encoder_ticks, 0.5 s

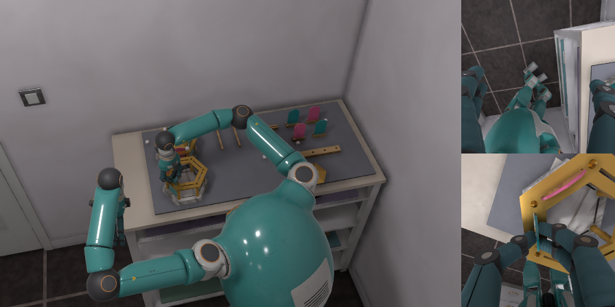R joints 121 32 -82 81 -76 90 -14, 488 30 127, 1 -5 -100, -2 -100 5, 0, tips 0 -9 145, 12 6 147, -12 6 147. L joints 124 101 -69 115 -58 111 4, 355 340 287, 0 1 -100, 73 -69 -1, 126, tips 0 75 145, 12 -74 147, -12 -74 147. Torso joints 434. Base. Camera -521 710 1682, 46 -46 -76, -69 -72 1
3427,2414,1119,2973,1183,3076,1886,0,0,-9,145,12,6,147,-12,6,147,3462,3198,1262,3352,1384,3309,2097,126,0,75,145,12,-74,147,-12,-74,147,434,0,0,2048

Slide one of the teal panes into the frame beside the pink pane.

3426,2414,1118,2975,1182,3075,1887,7,0,-14,146,12,11,147,-12,11,147,3462,3198,1262,3352,1384,3309,2097,126,0,75,145,12,-74,147,-12,-74,147,434,0,0,2048
